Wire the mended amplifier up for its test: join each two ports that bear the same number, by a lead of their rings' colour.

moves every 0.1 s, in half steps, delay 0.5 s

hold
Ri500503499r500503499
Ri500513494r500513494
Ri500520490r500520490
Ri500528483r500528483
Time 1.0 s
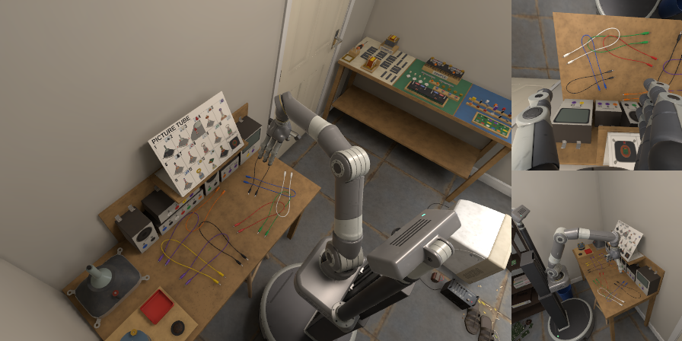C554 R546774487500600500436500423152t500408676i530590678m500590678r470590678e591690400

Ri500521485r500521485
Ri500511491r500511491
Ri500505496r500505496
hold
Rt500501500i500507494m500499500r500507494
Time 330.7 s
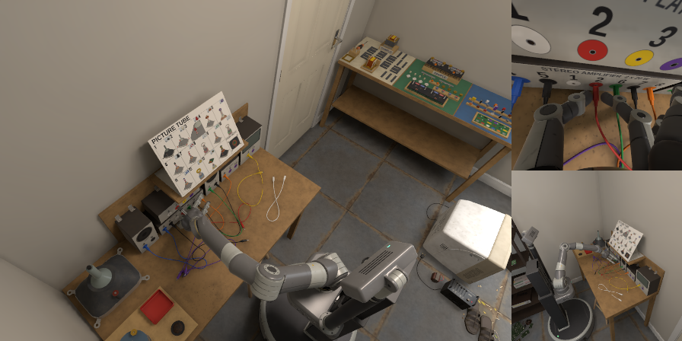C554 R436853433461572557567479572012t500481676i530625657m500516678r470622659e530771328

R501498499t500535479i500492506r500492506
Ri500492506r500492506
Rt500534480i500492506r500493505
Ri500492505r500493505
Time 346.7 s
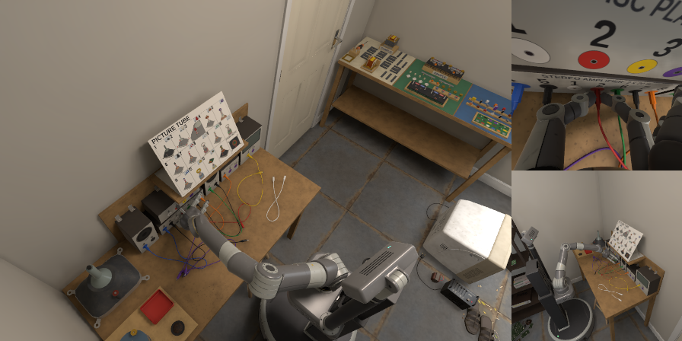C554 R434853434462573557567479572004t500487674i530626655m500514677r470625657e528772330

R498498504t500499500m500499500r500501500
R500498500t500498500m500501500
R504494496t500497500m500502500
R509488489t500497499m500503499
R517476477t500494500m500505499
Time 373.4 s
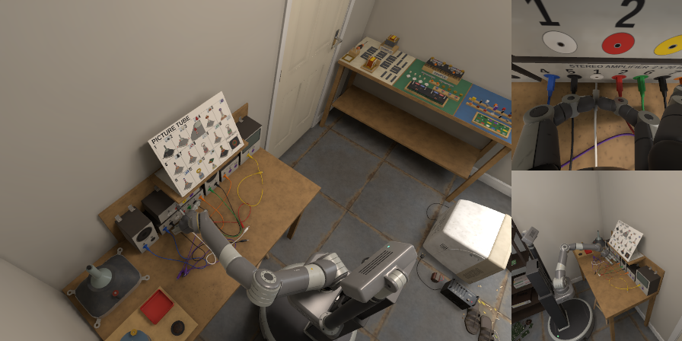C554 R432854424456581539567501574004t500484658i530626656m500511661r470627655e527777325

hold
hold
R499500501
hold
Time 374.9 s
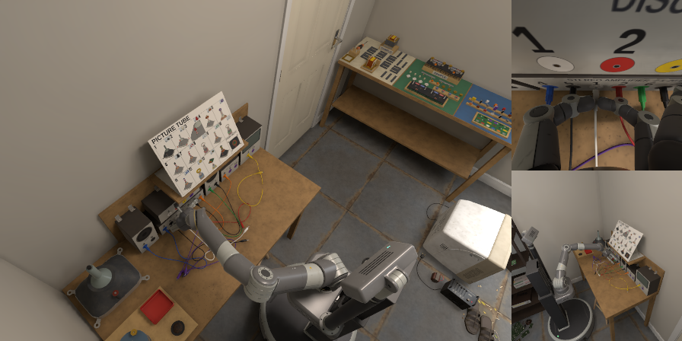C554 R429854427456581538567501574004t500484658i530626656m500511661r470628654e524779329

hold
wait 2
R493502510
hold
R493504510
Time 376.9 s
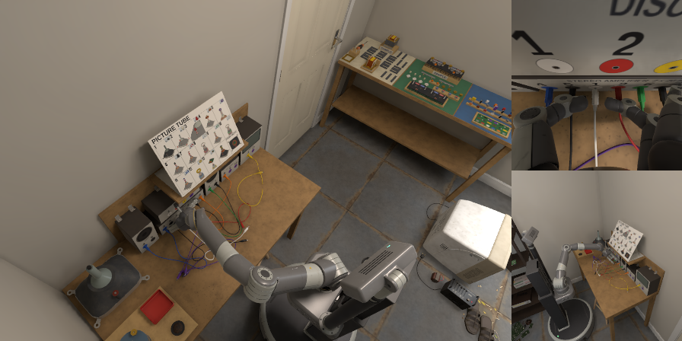C554 R429854427457581539568500574026t500473657i530622659m500523660r470624657e524779328

R504488496
R501496499i500503497
hold
hold
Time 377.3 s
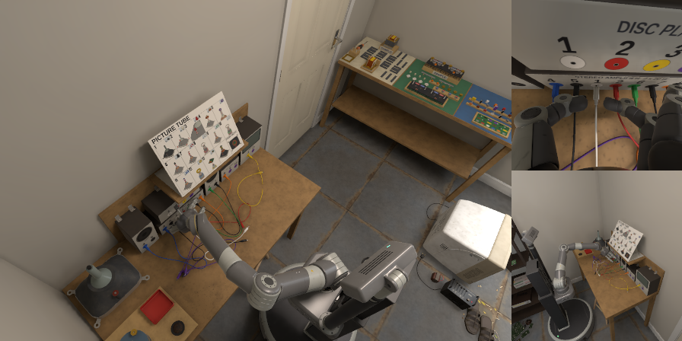C554 R431847424456576547567494574023t500474658i530621660m500521660r470624658e528779320

hold
Rt500493508m500508507
Rt500474518m500529518
Rt500448520m500547519
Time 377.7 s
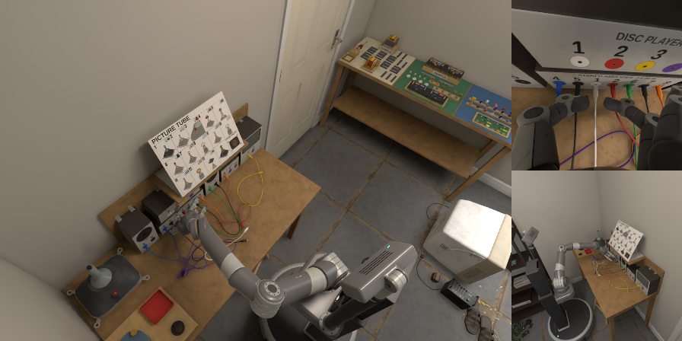C554 R432844422455574551567490573021t500476658i530624658m500521660r470624657e530779316

Rt500445512m500554511
Rt500455501m500537502
Rt500474496m500524497
hold
hold
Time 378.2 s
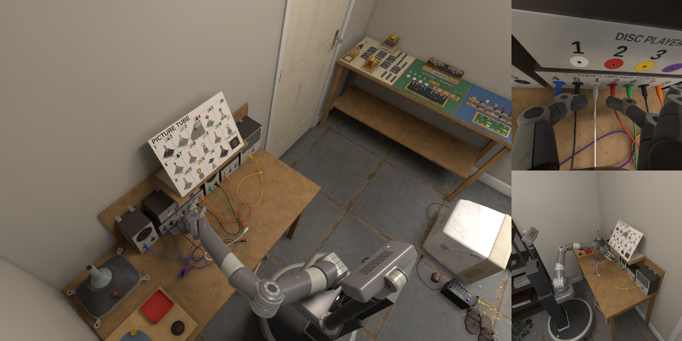C554 R432844423456574551567490573039t500469666i530622659m500531669r470624657e530779316

Rt500503499m500501498
Rm500491502
Rt500525508m500476507
Rt500536509m500477506
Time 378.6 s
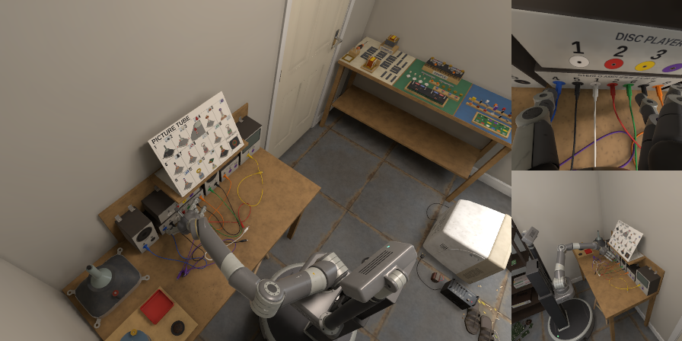C554 R432844423456574551567490573150t500412678i530622659m500585680r470624657e530779316

Rt500534507m500476504
Rt500522503m500476503
Rt500514500m500476501
Rt500511499m500477500
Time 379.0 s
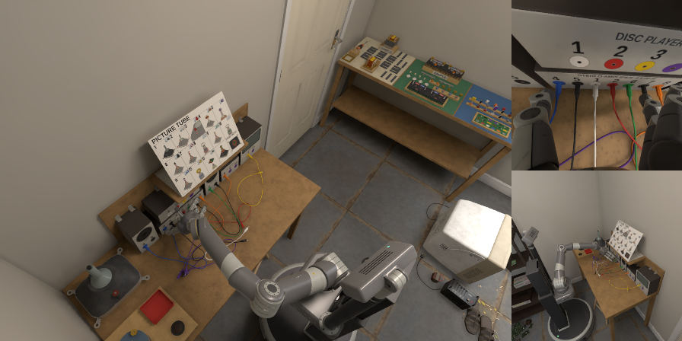C554 R432844423456574551567490573152t500412676i530622659m500588678r470624657e530779316

Rt500512498m500484498
Rt500514497m500489498
Rt500514495m500492497
Rt500514495m500493497
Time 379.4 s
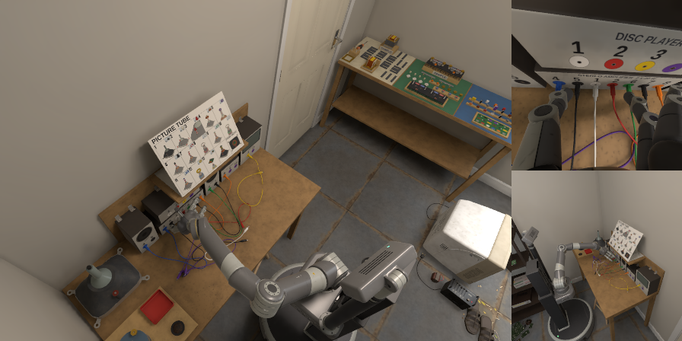C554 R432844423456574551567490573090t500445685i530622659m500558685r470624657e530779316

R500500500t500518494m500485495
R499504501t500510496m500491496
R496510504t500506497
R494518508
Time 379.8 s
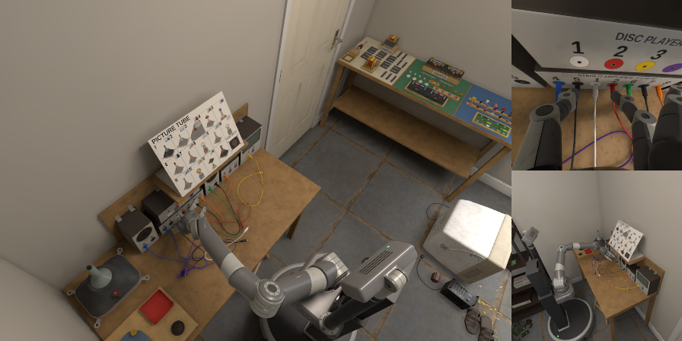C554 R432844423456574551567490573054t500458683i530622659m500535684r470624657e530779316

R492526512
R492530512
R495530510e489520502
R498522504e493516498
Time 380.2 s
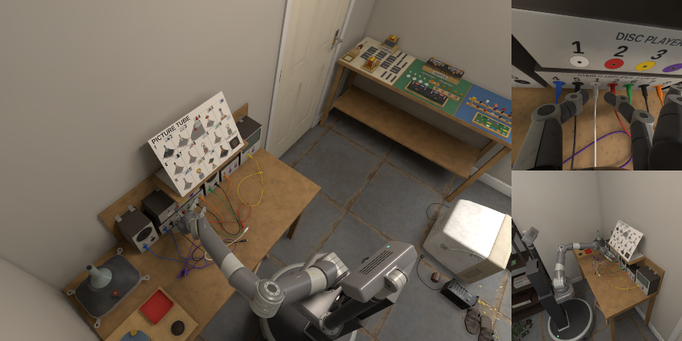C554 R432844423456574551567490573023t500476677i530622659m500522679r470625657e530779316

R500512500e499506499
R500506500e500502500
Re499504499
hold
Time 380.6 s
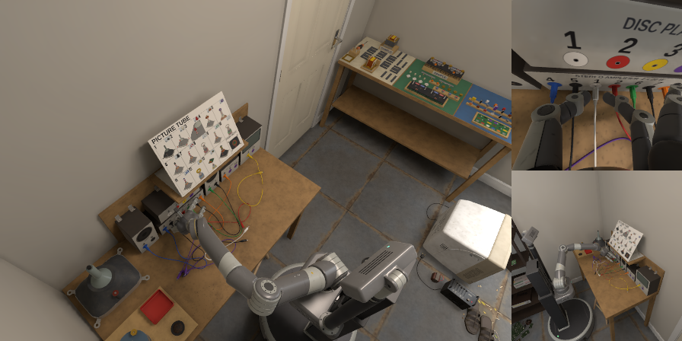C554 R430850425456574551567490573020t500477676i530622659m500521678r470625657e527781318

Rt500498501
Rt500497501
hold
Rt500503501i500502498m500495500
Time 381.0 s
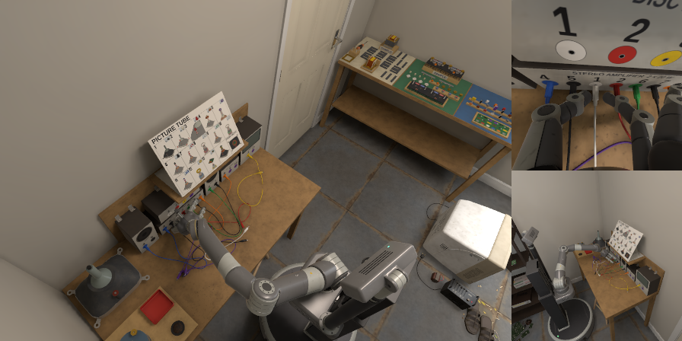C554 R430853426455574551567490573019t500478676i530622659m500521678r470625657e526783318

Rt500504500
Rt500505500m500494500
R500502500t500505500i500503497m500494500
Rt500499500m500494500
Rt500501499m500498499
Rt500514493i500501499m500478489r500498502
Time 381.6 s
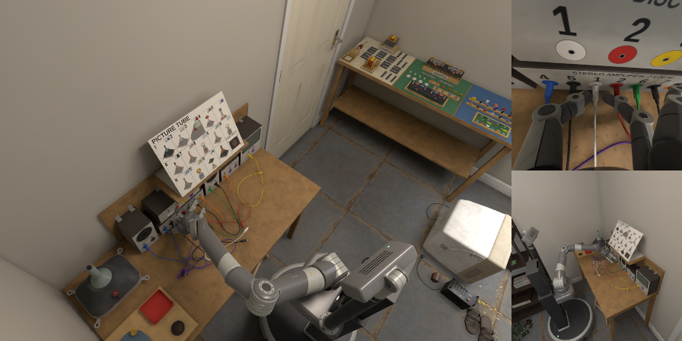C554 R430853425455574551567490573016t500479676i530622660m500519678r470625657e526784318

Rt500529486i500498501m500461476r500495505
Rt500537478i500495504m500450463r500492507
R500498500t500535480i500494505m500451464r500492507
Ri500495504m500450464r500492506
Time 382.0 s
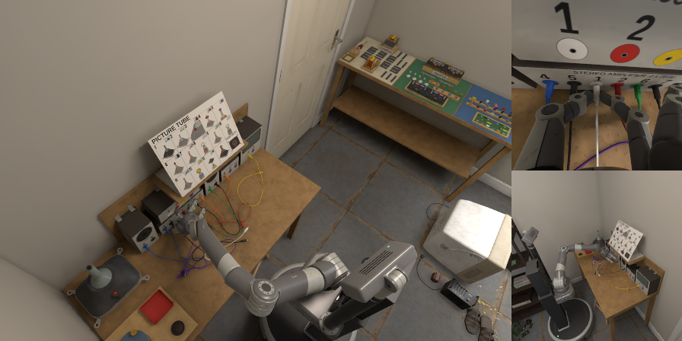C554 R430853425455574551567490573009t500482676i530621660m500515679r470625657e526784318

Ri500496503r500492506
Rr500493505
Ri500497502r500493504
Rr500497502
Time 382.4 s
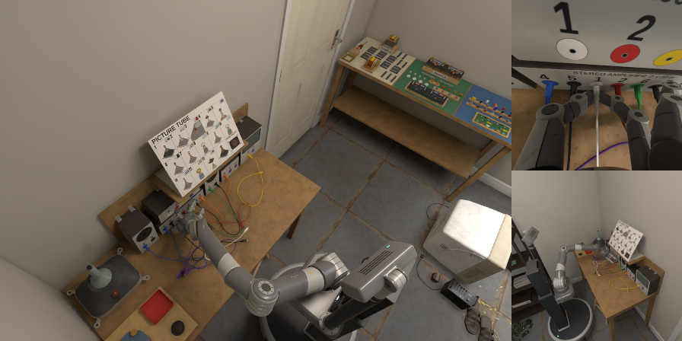C554 R430854425456574551567490573004t500485675i530614666m500513677r470619662e526784318

Rr500497502
Rr500495503
Rr500497502
hold
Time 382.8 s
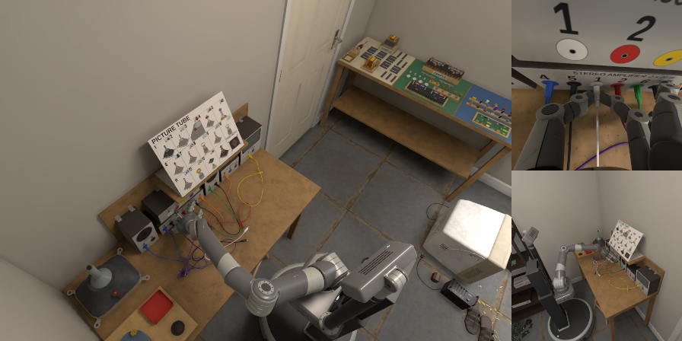C554 R430854425456574551567490573004t500485675i530610669m500513677r470610669e526784318

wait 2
Ri500499500r500501499
R503496500
Ri500498501
Ri500495503m500450463r500498501
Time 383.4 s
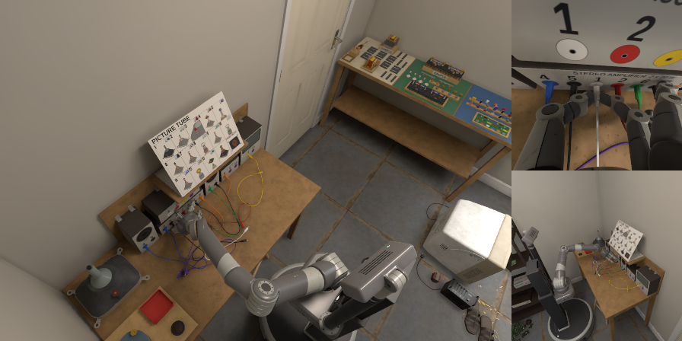C554 R430854425456574551567490573004t500485675i530608670m500513677r470604673e526784318

hold
Ri500496502r500496502
Ri500508495r500508494
Ri500520486r500519487
Ri500520485r500520486
Ri500518485r500515488
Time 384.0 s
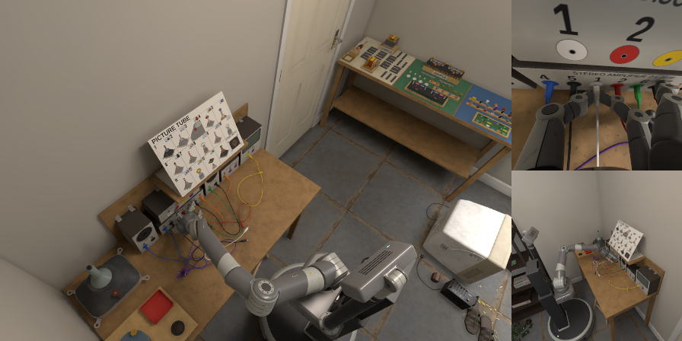C554 R430853425456574551567490573004t500485675i530606671m500513677r470605672e526784318

Ri500508493
Ri500503497r500504496
Ri500499501
hold
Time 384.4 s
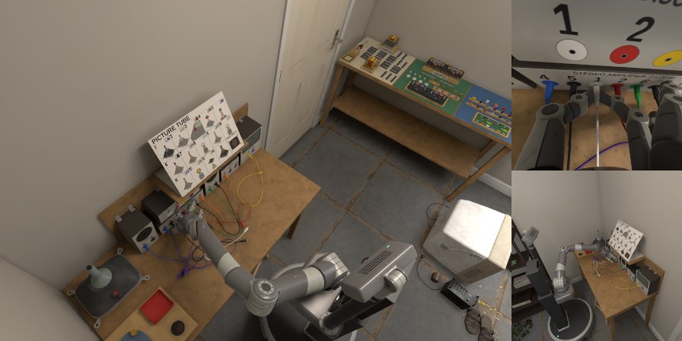C554 R430853426456574551567490573004t500485675i530616665m500512677r470616665e526784318

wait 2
R498498504
R494498508
R494496511
R492496512
R492498512
hold
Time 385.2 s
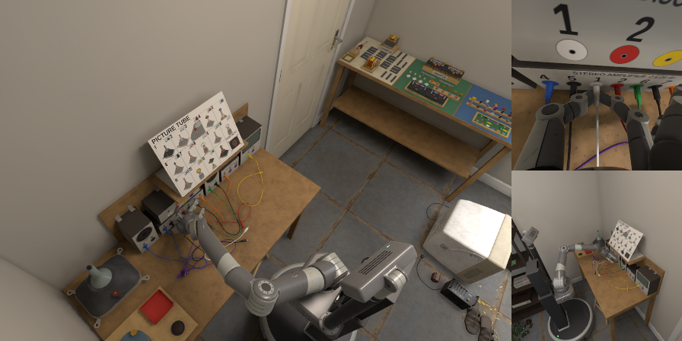C554 R430853426456574551567490573004t500485675i530626656m500512677r470623659e526784318

R492496512
hold
hold
hold
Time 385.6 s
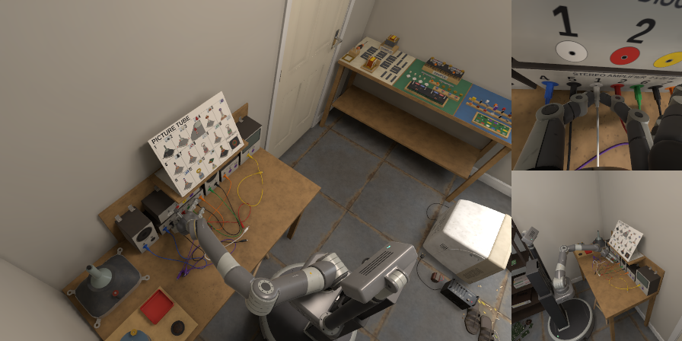C554 R430853426456574550567490573004t500486674i530626656m500513677r470623659e525784319

R492496515
hold
R492494515
hold
hold
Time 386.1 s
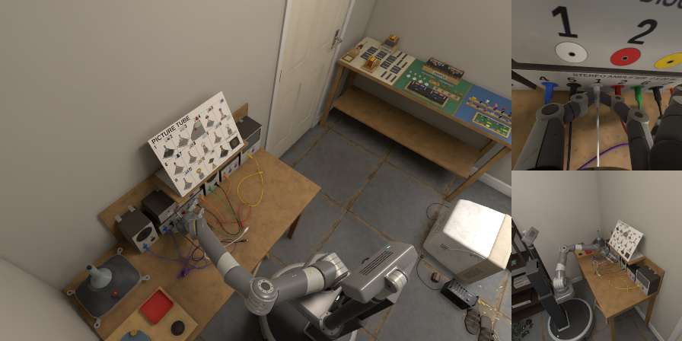C554 R429854426456574550567490573004t500485674i530626656m500513677r470623659e525784319

R495494510t500489502i500499501m500499498
R497496506t500487502m500513501r500504496
R497498503t500487502m500514501
R500502494t500490501
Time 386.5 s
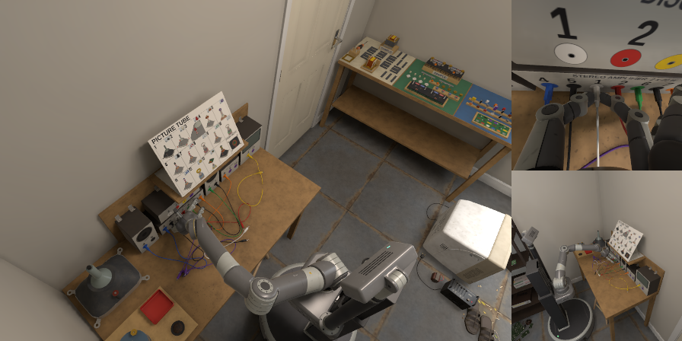C554 R429854426456574550567490573004t500485674i530626656m500513677r470623659e525784320

R506500489t500492501m500506501r500503497
R511494485t500492501m500505501
R518482475
R526468466m500500501
R531462466t500499501m500497500
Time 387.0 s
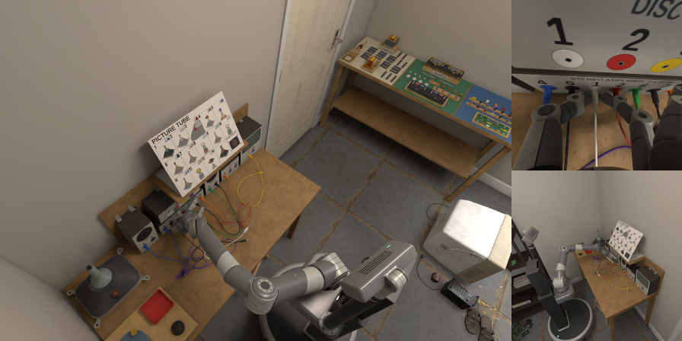C554 R429853427455574551567490573018t500477675i530625657m500519677r470623658e525784320

R529462473t500504500
R522474480t500506500
R515484486
R506494495
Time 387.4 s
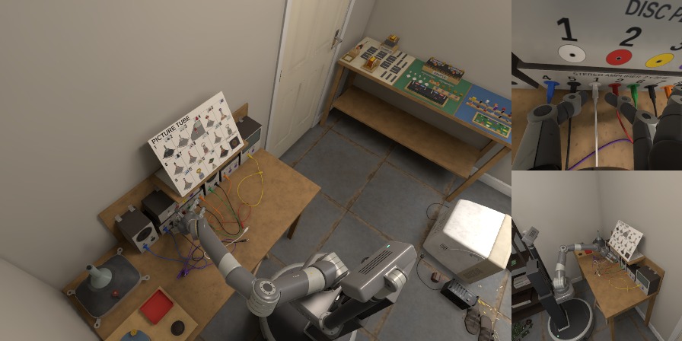C554 R432850424455574551567490573030t500472676i530625657m500525678r470623659e528782317

R501496499
hold
hold
Rt500497501m500503501
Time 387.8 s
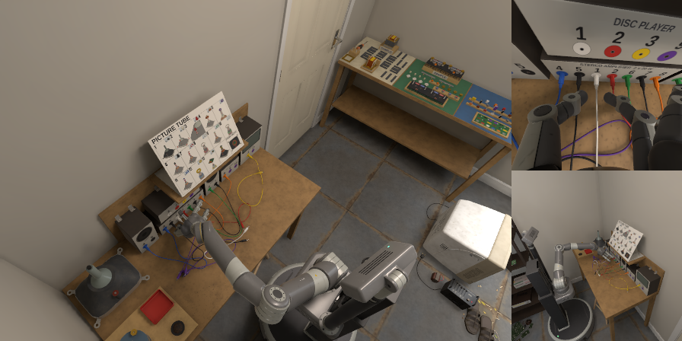C554 R438843418455574551567490573026t500473676i530625657m500523678r470623659e535776311

Rt500481506m500519505
Rt500461507m500544506
Rt500444501m500558500
Rt500449495m500549494
Rt500467493
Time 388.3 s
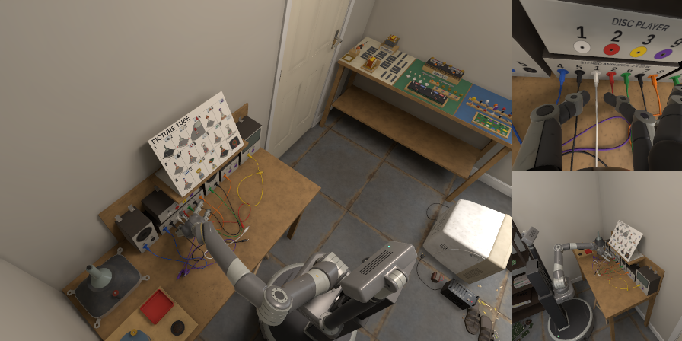C554 R439842417456574551567490573023t500476676i530625657m500522678r470623659e535776310

Rt500482494
hold
Rt500495498m500501500
Rt500503498m500496500
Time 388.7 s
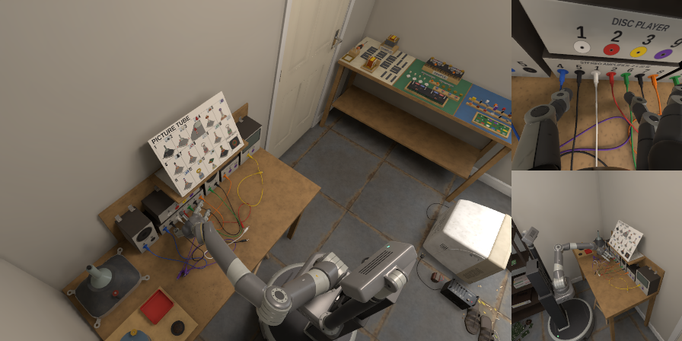C554 R438842417456574551567490573115t500433683i530625657m500572684r470623659e535776310

Rt500516505m500480506
Rt500535509m500477506
Rt500537508m500476505
Rm500476503
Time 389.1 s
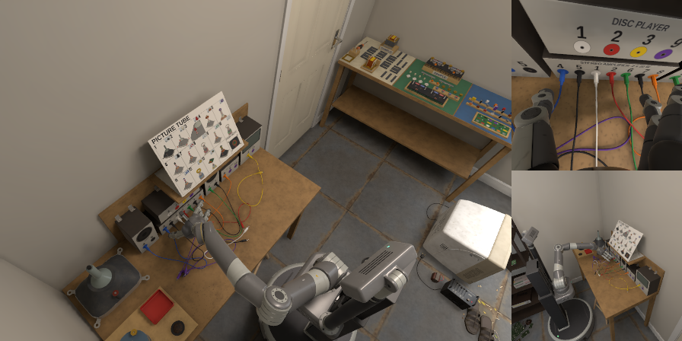C554 R438842417456574551567490573152t500409677i530625657m500590678r470623659e535776310

Rt500518501m500476502
Rt500512499m500476500
Rt500511498m500480499
Rt500512497m500485498
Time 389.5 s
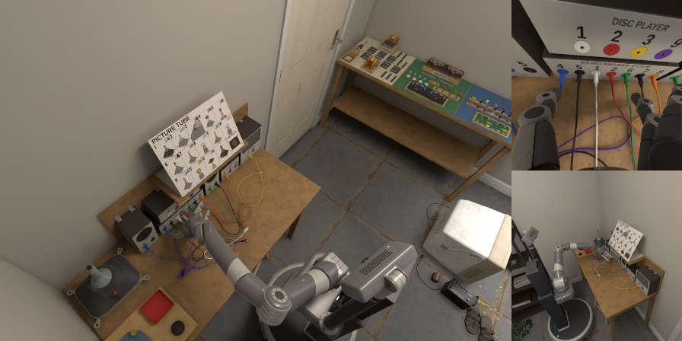C554 R438842417456574551567490573129t500423680i530625657m500575682r470623659e535776310

Rt500514495m500490497
Rt500514495m500492497
Rt500513494m500493497
Rm500494496
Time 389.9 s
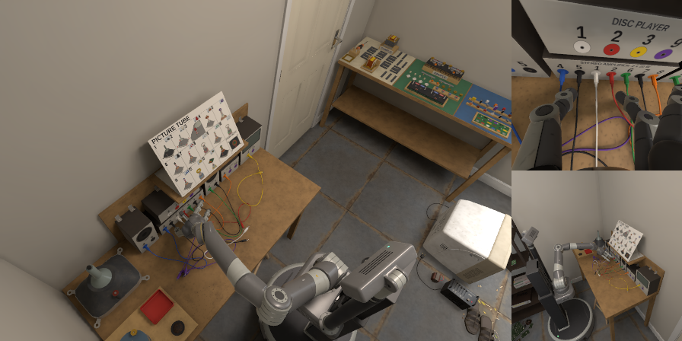C554 R438842417456574551567490573066t500453685i530625657m500542685r470623659e535776310

R504494502t500489490m500511484r500502498
R511486503501500499500t500490486m500509480
R529482517t500491482
R552484539500500497500t500500487m500497493
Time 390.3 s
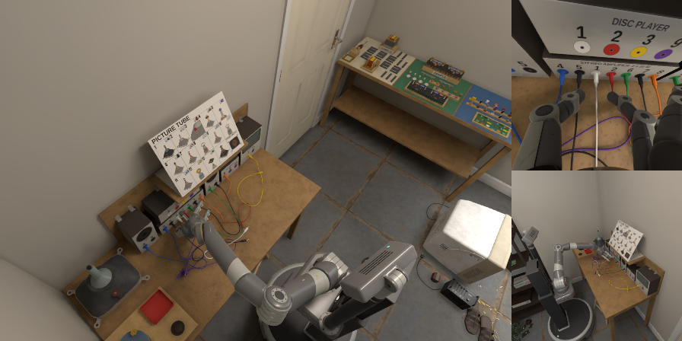C554 R438842417456574551567490573037t500468680i530625657m500529682r470623659e535776310

R568492562499498496500t500503492m500492498
R576500577497498494500t500503497m500487499
R580506584497500494500t500502500m500487500
R578506585499500493500t500504502m500488500
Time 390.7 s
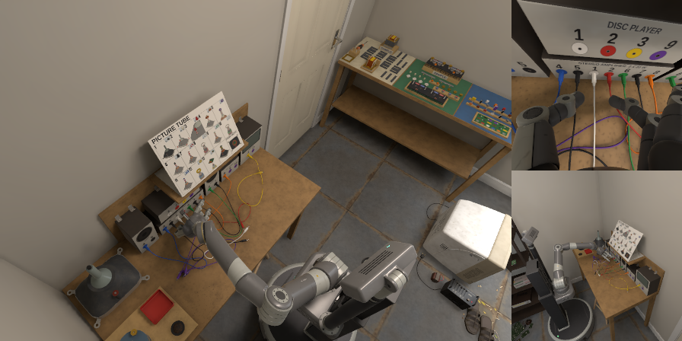C554 R440840418456574551567489573043t500465668i530625657m500532664r470622659e536775310

R577508584498500491500t500510502m500495500e504466564
R577508587498500491500t500512501m500496500e501470567
R578508588499500493500t500511500m500498500e503472571
R575506588497500494500t500500498m500495498r500502498
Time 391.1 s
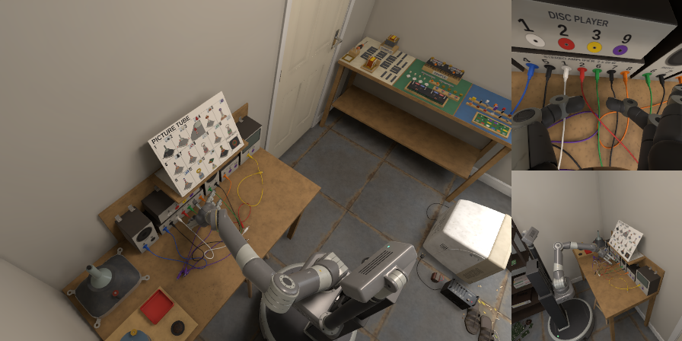C554 R455839432458576550566488574031t500468656i530625657m500523660r470622659e540764317

R575506588497502494500t500506495i500497503m500485492r500499500
R575506588499502493500t500503500i500500499m500501500r500503497
R576506585498500491500i500500499m500504502
R577506587498500491500t500502502i500502498r500503497
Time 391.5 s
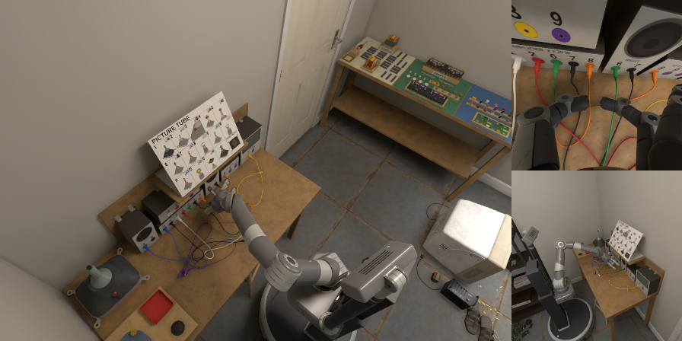C554 R472841451462578549565485575014t500477659i530625657m500515660r470622659e541755332

R575508588499500493500r500503497
R574510587499500493500e498508575
R572512581497500494500r500506494e497512571
R565518571497500494500
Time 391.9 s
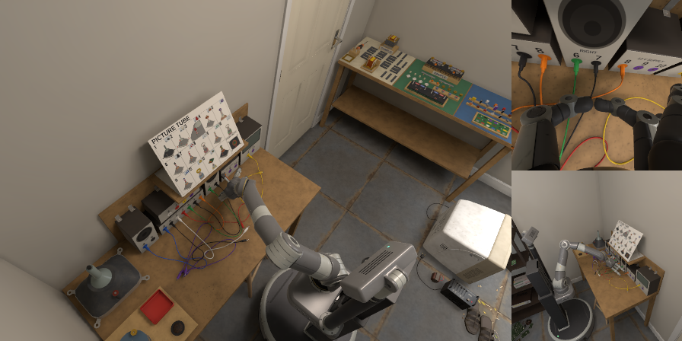C554 R489842471466581548564483575002t500482657i530623659m500508657r470619662e542750349

R550522555499500496500
R527524532
R511518512
hold
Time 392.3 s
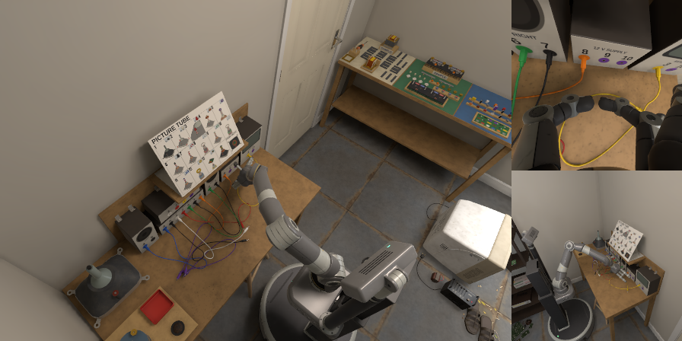C554 R506844490471584546563481575006t500484658i530625657m500513660r470618663e543750366

hold
R500500500
hold
hold
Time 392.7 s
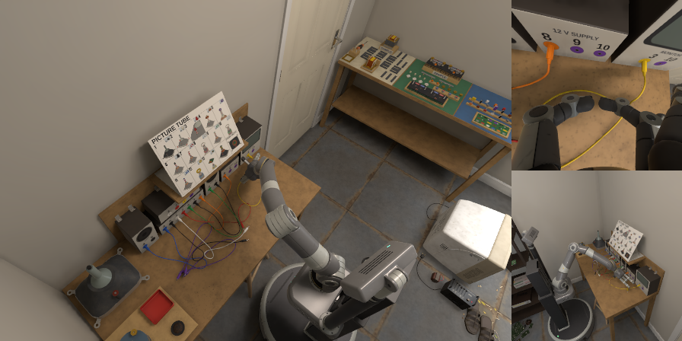C554 R514849501472585545562480576006t500484658i530625657m500513660r470619662e543753378

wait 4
R500502500
hold
hold
hold
R498506504
R497514508
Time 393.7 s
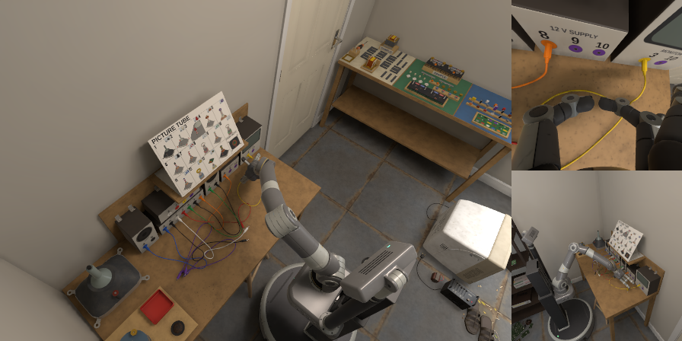C554 R515850501473585545562480575006t500484658i530625657m500513660r470619662e542753379

R495526518
R493534525
R493542525
R495544518
R498534510
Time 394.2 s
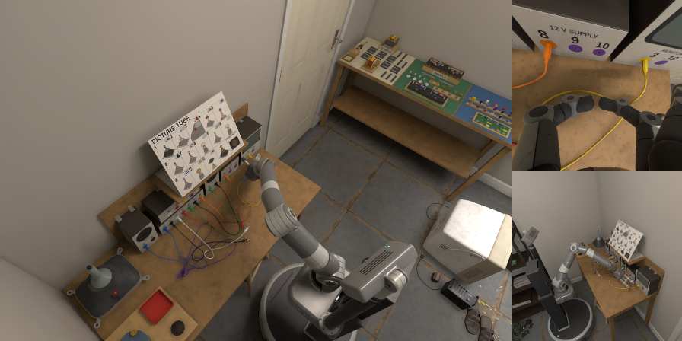C554 R515850501473585545562480575006t500484658i530625657m500513660r470619662e542753379

R500520503
R502510493
R503504486
R505502473
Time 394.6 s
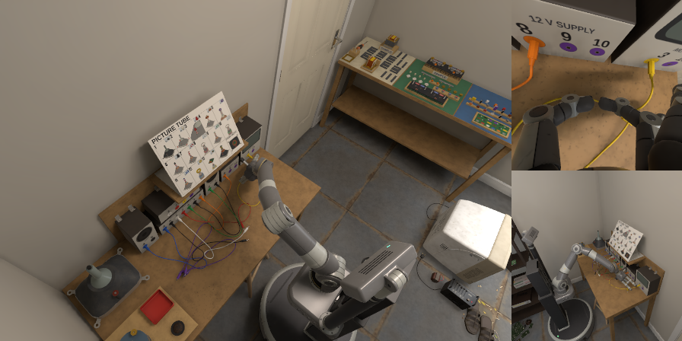C554 R513857505473585545562480576006t500484658i530625657m500513660r470619662e540758385

R507502464
R509502454e506482465
R509502448e507478461
R512502445
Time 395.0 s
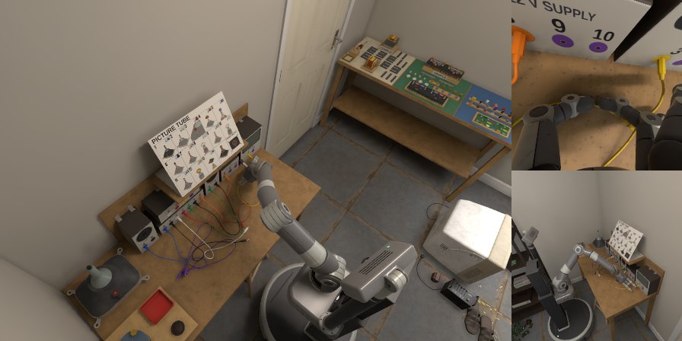C554 R513863507472585545562480575005t500484657i530625657m500513660r470619662e539760387

R516502447t500498502
R519502450
R522502450t500497502
R525502450
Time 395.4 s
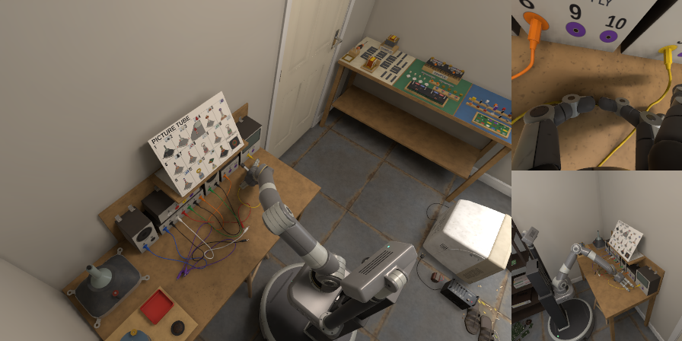C554 R514863499472585546563480575004t500485657i530625657m500513660r470619662e540756382

R526502452
R523502457
R519502461
R514504471
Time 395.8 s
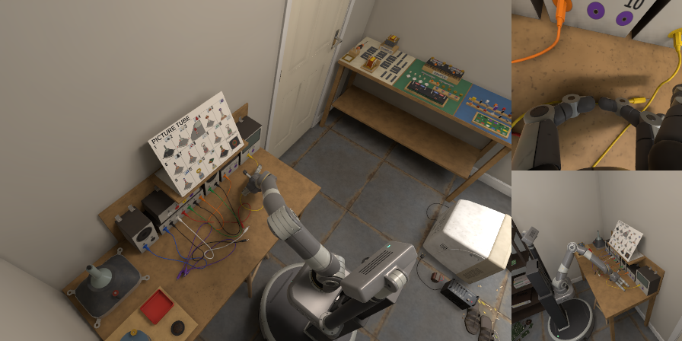C554 R518863488472584546563480575004t500485657i530625657m500513660r470619662e545750375

R511502482
hold
hold
hold
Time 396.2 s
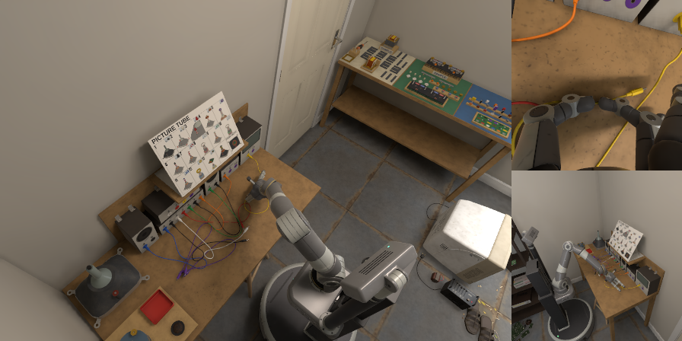C554 R523863478472584546563480575005t500484658i530625657m500513660r470619662e552743370

R500496497t500493502m500505501
R500486497t500489502m500508501
R499468499t500488501m500507500
R500454503t500496499
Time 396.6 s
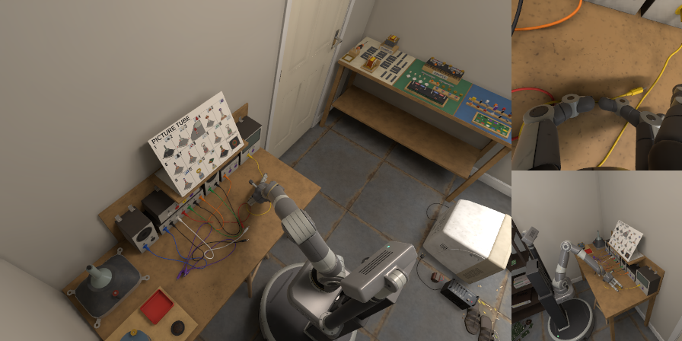C554 R525863474472585546563480575005t500484658i530625657m500513660r470619662e556741368

R501450501t500501499e503496468
R500452500t500503499e501498469
R499464499e504496478
R499478501e503498489
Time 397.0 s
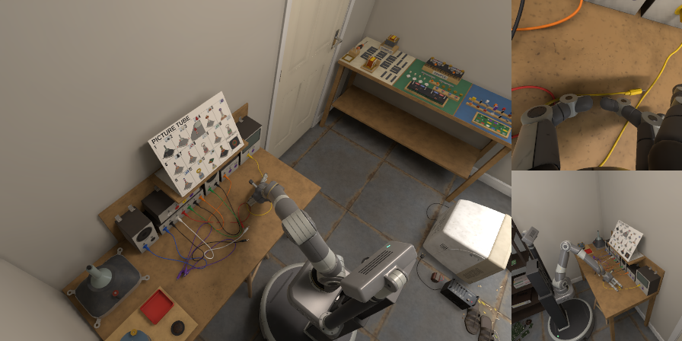C554 R525862474473585545562480575011t500481659i530625657m500515660r470619662e556741367

R500490503e502500496
Re499500499
hold
hold
